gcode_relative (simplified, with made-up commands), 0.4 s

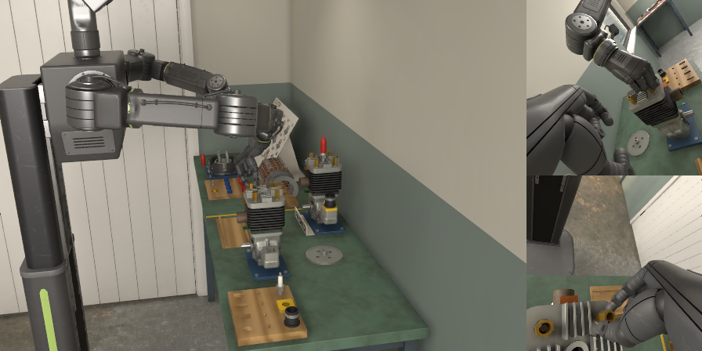R 449 36 236, 17 -17 -97, -72 65 -24, 5, tips 12 25 104, 13 49 106, 5 36 62, -8 34 55, -18 33 50. L 447 228 314, 12 -29 -95, -35 88 -31, 18, tips 14 -18 90, 14 -60 91, 5 -36 62, -8 -34 55, -18 -32 50. Base. Camera 230 -1392 776, 17 93 -34, 98 -18 -2

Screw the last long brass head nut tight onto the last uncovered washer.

T1 G91 G1 X1.5 Y0.1 Z0.2 A0.3 B-0.1 C-34.0 S0.0
T1 M100 (thumb) 1.0 11.8 -4.1
T1 M100 (index) 2.1 -11.0 -5.2
T1 M100 (middle) 0.1 0.2 -4.2
T1 M100 (ring) 0.0 0.0 -3.2
T1 M100 (little) 0.8 1.5 -3.6
T2 G91 G1 X0.0 Y0.0 Z0.0 A0.0 B0.0 C0.0 S18.3
